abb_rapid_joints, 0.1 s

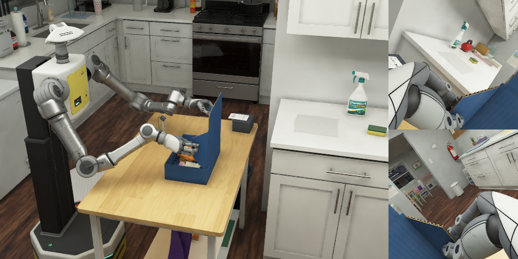R joints 28 18 -20 98 -14 -57 117, 791 -204 223, 76 53 -38, 57 -82 0, 0, tips 17 41 135, 25 56 136, 6 56 135, -12 54 131. L joints 34 26 -31 95 -9 -54 127, 811 165 223, 70 -60 -38, -65 -76 0, 0, tips 17 -40 134, 25 -57 135, 7 -55 135, -12 -53 131. Torso joints 744. Base. Camera 1169 -2017 1245, -18 87 -45, 98 21 0
T_ROB_R: MoveAbsJ [28.5,18.1,-19.6,98.4,-14.1,-57.0,117.0], vmax, fine, tool0;
T_ROB_R: g_MoveTo 0.0;
T_ROB_R: Set_thumb [16.9,40.7,134.6];
T_ROB_R: Set_index [24.7,56.2,136.2];
T_ROB_R: Set_middle [5.9,55.9,134.6];
T_ROB_R: Set_ring [-11.6,53.8,130.8];
T_ROB_L: MoveAbsJ [34.2,26.2,-31.1,94.6,-9.3,-53.5,126.7], vmax, fine, tool0;
T_ROB_L: g_MoveTo 0.0;
T_ROB_L: Set_thumb [16.8,-40.1,134.0];
T_ROB_L: Set_index [24.9,-56.6,135.2];
T_ROB_L: Set_middle [6.6,-55.3,134.9];
T_ROB_L: Set_ring [-11.6,-52.9,131.1];
Set_torso [743.6];
Set_base [0.0,0.0,0.0];

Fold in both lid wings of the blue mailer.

T_ROB_R: MoveAbsJ [29.5,13.3,-20.6,96.4,-23.7,-61.6,121.3], vmax, fine, tool0;
T_ROB_R: g_MoveTo 0.6;
T_ROB_R: Set_thumb [16.8,50.4,131.6];
T_ROB_R: Set_index [24.2,53.6,135.0];
T_ROB_R: Set_middle [5.8,55.3,134.4];
T_ROB_R: Set_ring [-11.3,52.9,130.4];
T_ROB_L: MoveAbsJ [34.8,21.1,-31.8,93.2,-17.9,-59.7,131.4], vmax, fine, tool0;
T_ROB_L: Set_thumb [15.9,-46.3,131.9];
T_ROB_L: Set_index [24.0,-52.2,133.5];
T_ROB_L: Set_middle [6.3,-53.2,133.8];
T_ROB_L: Set_ring [-11.5,-50.8,130.2];
